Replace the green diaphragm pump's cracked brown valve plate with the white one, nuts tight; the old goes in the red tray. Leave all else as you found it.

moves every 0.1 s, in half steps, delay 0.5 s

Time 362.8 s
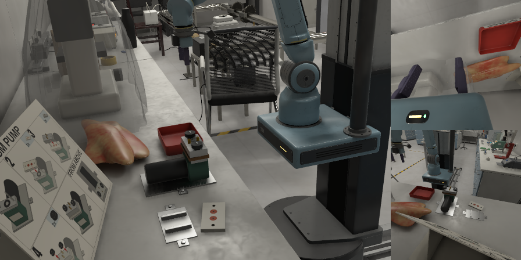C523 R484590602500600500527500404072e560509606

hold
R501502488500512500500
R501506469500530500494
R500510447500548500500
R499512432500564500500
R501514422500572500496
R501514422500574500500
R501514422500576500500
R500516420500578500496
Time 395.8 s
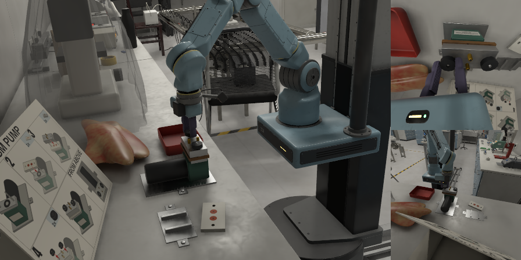C523 R489616507500600500569500427028e530530569

R497492512500394500500
R495492511500396500500
R493492511498396500500
R492490508500398500500
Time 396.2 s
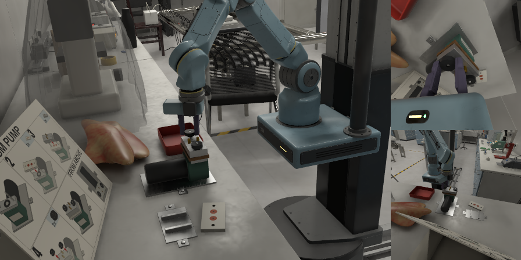C523 R490616510500600500599500512028e526530575

R490490506500396500500
R489490504498396498500
R487498503500398498500
R488504499500400498500
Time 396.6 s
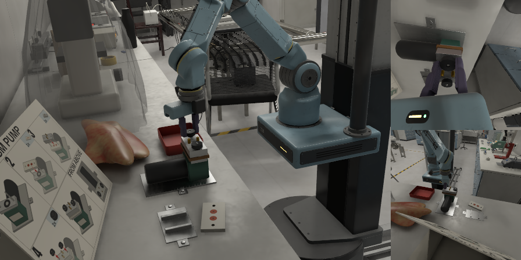C523 R488616512500600500562500579028e521532580

R490502498500410500500e463530518
R494500499500446500500e469526518
hold
hold
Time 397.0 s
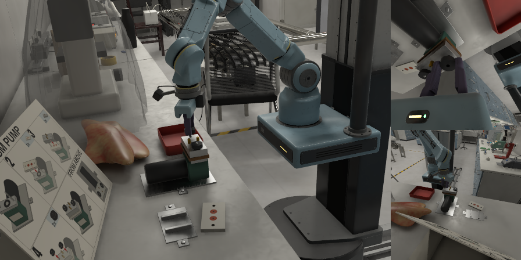C523 R486614513500600500489500599028e517535584

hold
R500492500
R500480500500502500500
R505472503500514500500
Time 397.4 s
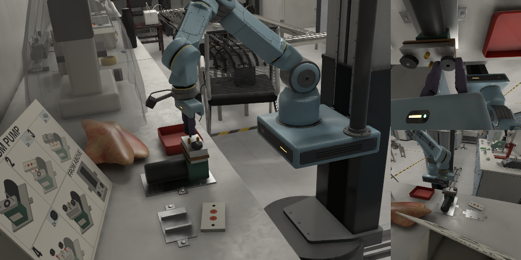C523 R485614513500600500457500590028e512539586

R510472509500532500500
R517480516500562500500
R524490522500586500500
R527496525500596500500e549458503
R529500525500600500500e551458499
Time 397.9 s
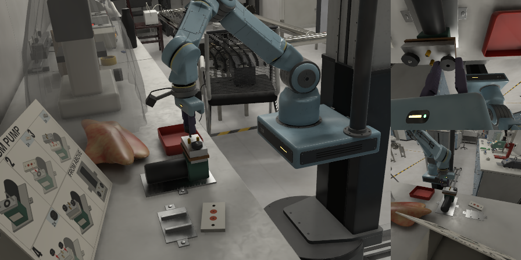C523 R485611513500600500459500591028e513537587

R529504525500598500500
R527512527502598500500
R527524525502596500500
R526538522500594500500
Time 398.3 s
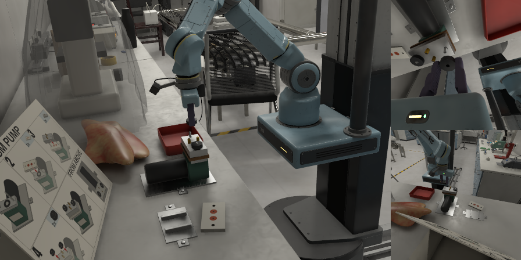C523 R489608517500600500509500600029e521530588

R524556522500586500500
R521578517502572500500
R516592512502556500500
R510594509500540500500
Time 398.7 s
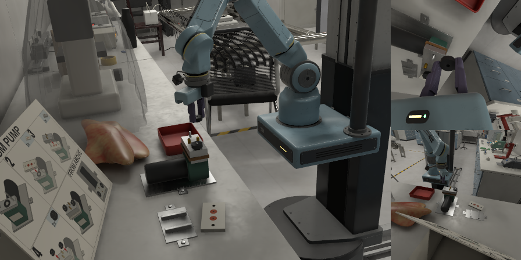C523 R496611523500600500579500561028e530523588

R506580508500524502500
R503558503
R502540500500502500500
R500526500
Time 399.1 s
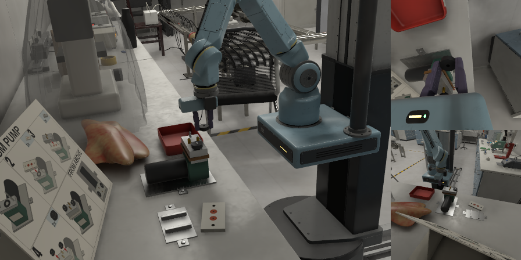C523 R500624526501600501599499514028e530525583

R498516502
hold
R500504500
hold
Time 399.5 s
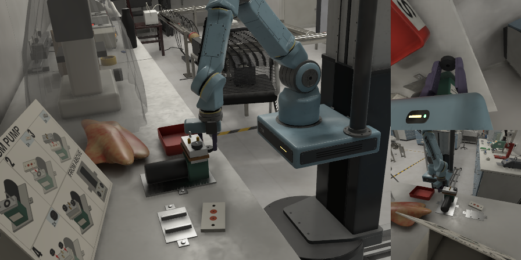C523 R502640527500600500600500499028e525530578

hold
R500504500500500500512
hold
hold
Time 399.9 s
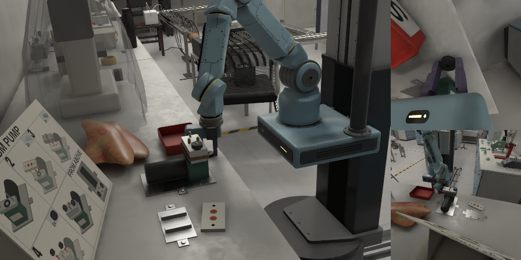C523 R502642527500600500600500499028e525530577

hold
R502496500
R504494499
R504484499500502500500
R502468498500506500500
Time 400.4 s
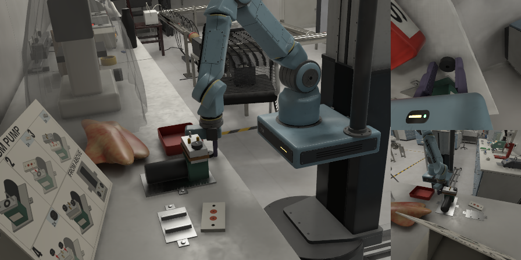C523 R502643527500600500600500498040e524531577

R497452493500530500500
R492444482500568500500
R490440473500594500500
R490438471500604500500
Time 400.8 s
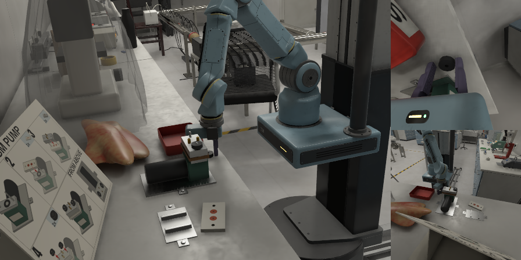C523 R502641527500600500600500498040e525530578

R490440473500604500500
R488440473500606500500
R486440470500606500500
R488444471502606498500
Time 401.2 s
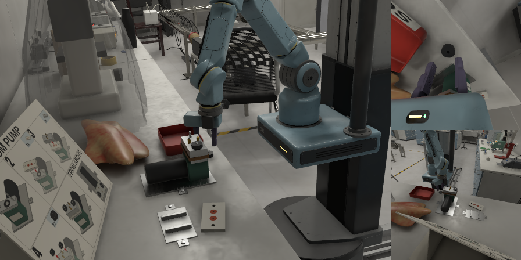C523 R501629524500600500589500455040e533525577

R488454471500606498500
R488468473500604500500
R488478473502606500500
R488486471500606500500e504510472
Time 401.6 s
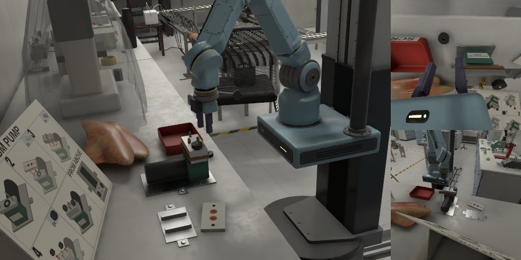C523 R498616518500600500530500405040e541522574

R488490473500606500500
R487494475500606500500
R488498471500606500500
R488500471500606500500
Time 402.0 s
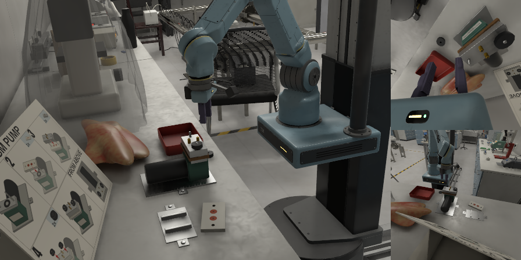C523 R496608512500600500452500412040e545523568

R488500473500606500500
R488500473502604500500
R488500473502606500500
R488500471500606500500
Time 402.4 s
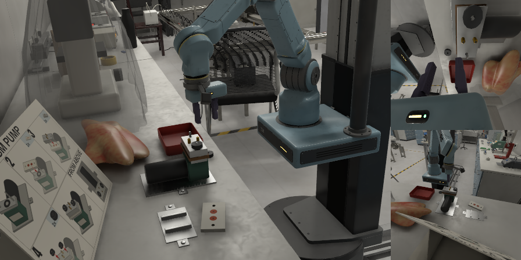C523 R493606506500600500403500474040e546526561

R489506475500592500500
R493518484500564500500
R498520491500536502500
hold
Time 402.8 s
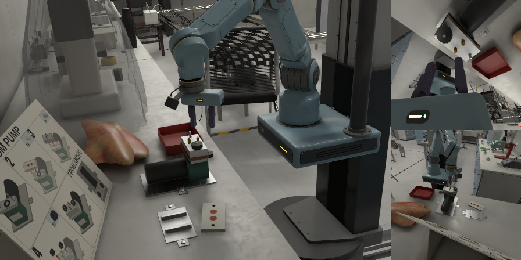C523 R490606499500600501414500551040e548530552

R498502500
hold
hold
R500514500500498500500e507508489
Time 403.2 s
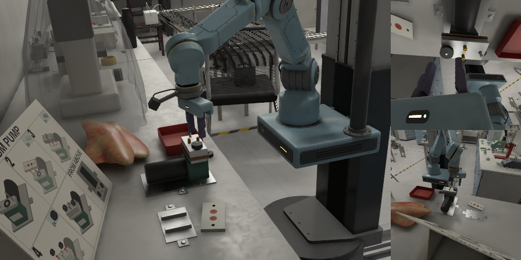C523 R489609496500600500451500587040e549535546

R500530500500496500500e511516478
R500536498e512518476
R500530500e509516477
R503518497e507510485
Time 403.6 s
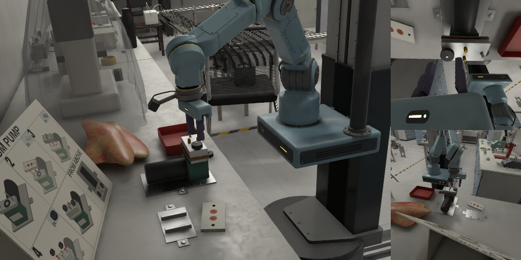C523 R489610495500600500451500587040e549535546

R506508493500500500460e504506493
Re501502496
hold
hold
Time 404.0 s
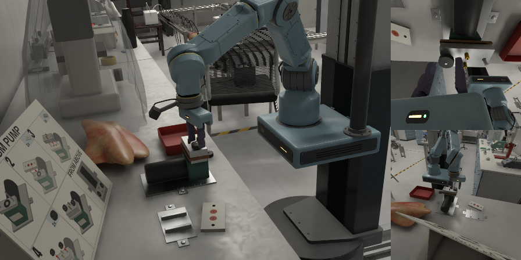C523 R489616495500600500450500587040e552538541

hold
hold
R500500500500496500500
R498500500500482500500
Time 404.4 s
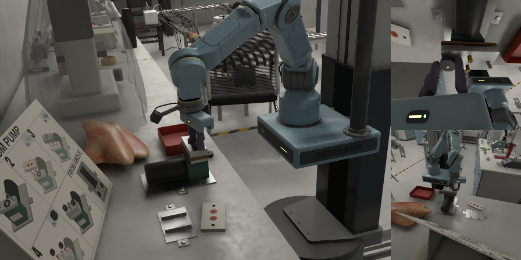C523 R489617494500600500450500587029e552539540

R495498497500460500500
R493498494498428500500
R492498490498402500500
R492498488498388500500
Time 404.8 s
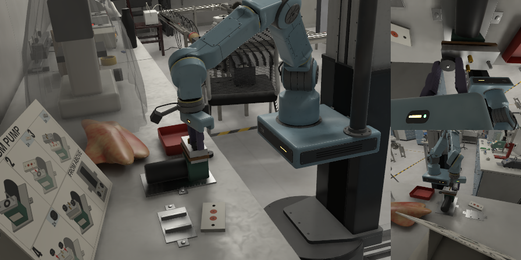C523 R489617494500600500448500585028e552539540

R495498487498388500500
R499498487498388500500
R501498488498388500500
R505498489498386500500
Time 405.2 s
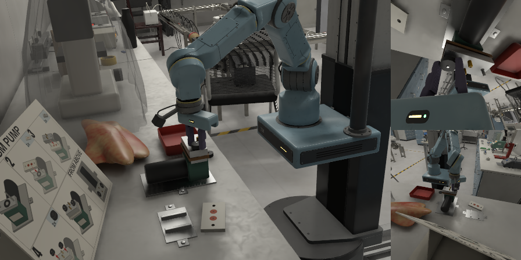C523 R488617493500600500409500542028e548539542

R507498489498390500500
R508498492498388500500
R510498492498388500500
R511498496500388500500
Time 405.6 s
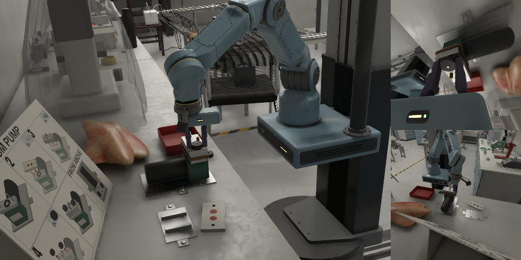C523 R488617490500600500405500469028e542539546

R513498499500386500500
R512498501498386500500
R512498503498388500500
R511498507498388500500
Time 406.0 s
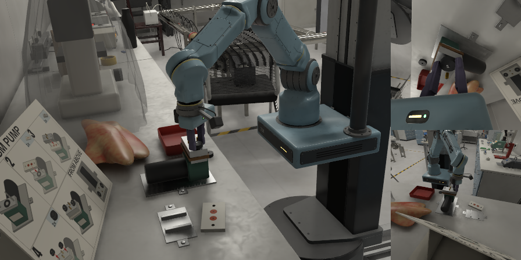C523 R490617488500600500460500409028e538539549

R510498509498388500500
R508498510498388500500
R506498512498388500500
R503498513498390500500
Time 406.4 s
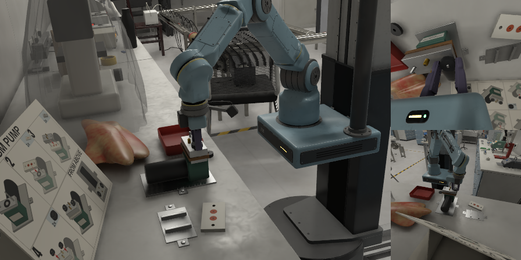C523 R493617488500600501551500414028e534538553

R499498512498394498500
R497498512498392498500
R495498511498392498500
R493498511498396498500e470508524
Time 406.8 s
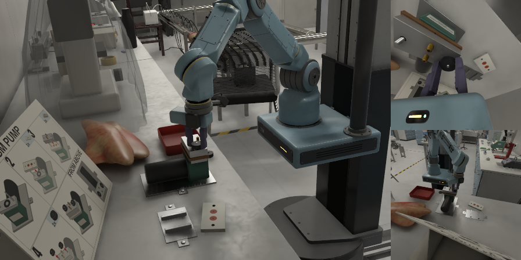C523 R495617490500600501596501472028e531536558

R492498508500396498500e470510524
R490498506500396498500
R489498504500398498500
R489498502500398498500
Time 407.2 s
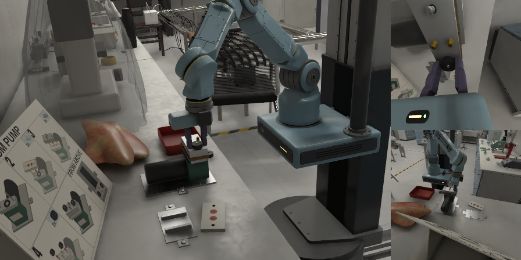C523 R494617493500600500587500550028e526537563

R488498499500400498500
R488498497500400498500
R489498495500400498500e466530513
R491498494500406498500e450546519
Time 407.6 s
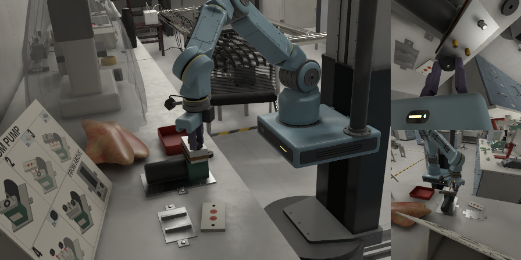C523 R492617495500600500517500599028e520539567

R495498497500440498500e462536516
R498498498498478498500
hold
hold
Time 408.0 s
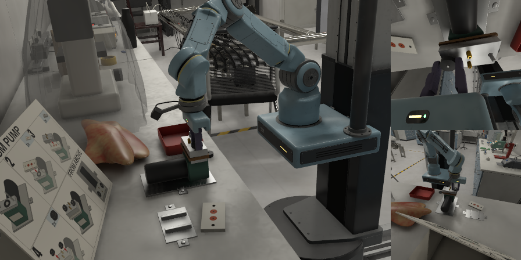C523 R489617494500600500453500588028e514543569

R500498500498502500512
hold
hold
hold
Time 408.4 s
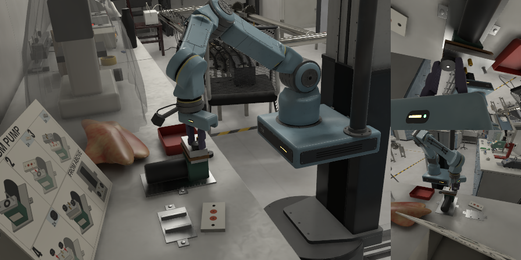C523 R489617494500600500431500572028e510548571

R500500500500502498500
R501492504500520500500
R502486509500542500500
R508484510500568500500e534464495
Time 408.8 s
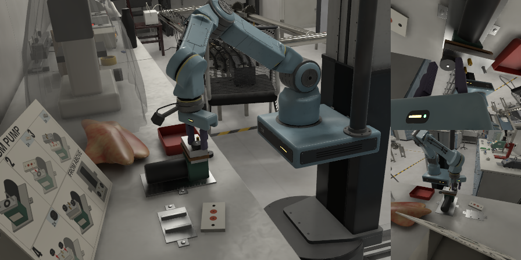C523 R489616494500600500431500573040e510548571

R511488507500590500500e548456488
R516488504502598500500
R514494501502598500500
R515500497500598500500
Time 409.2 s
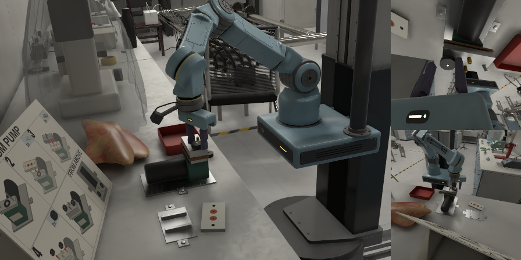C523 R489615495500600500443500582040e511546572

R514500493500600500500
R512500492500602500500
R511500488502602502500
R509500488502604500500
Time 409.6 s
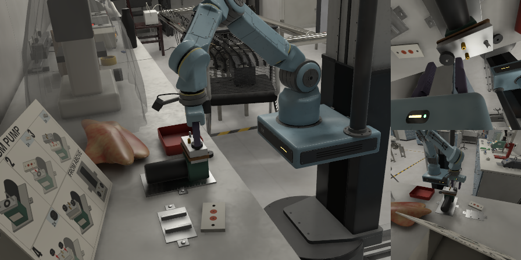C523 R491613496500600500510500599040e519539569

R505500485500606500500
R501500488500604500500
R499500487502606500500
R497500487502608500500
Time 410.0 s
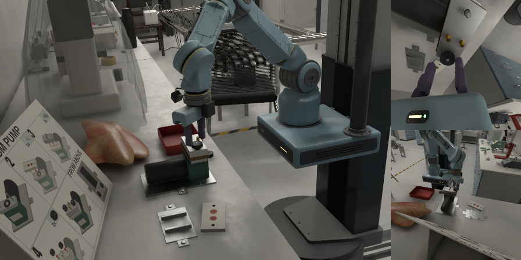C523 R494613494500600500576500565040e524536566

R495500487500610500500e513504480
R492500488500610500500e511504480
R490500490502612500500e513506478
R490500491502612500500e516506477
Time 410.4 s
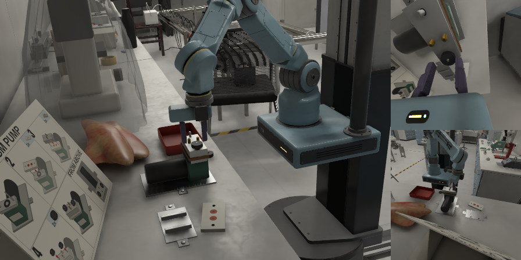C523 R495613491501600500600499490040e529536561

R487500495500612500500
R486500497500610500500
R486500499502610500500
R485500503502614500500
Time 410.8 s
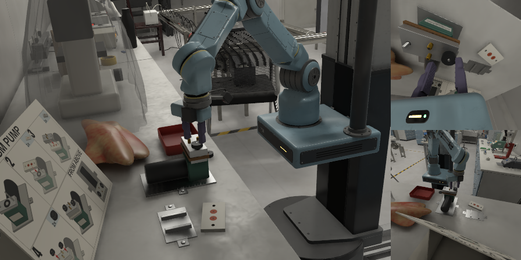C523 R493613488500600500560500420040e532537556

R487500505500616500500
R488500509500614500500
R489500512500616500500
R491500512500614500500
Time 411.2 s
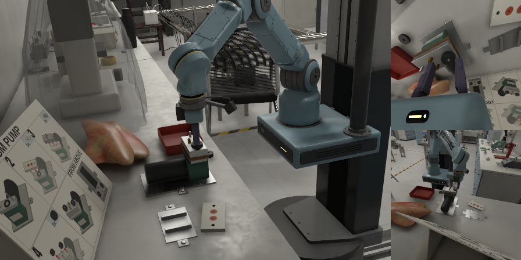C523 R490613488500600500480500402040e536538552

R495500515500612500500
R498500516500610498500
R500500516500610500500
R505504515502610500500
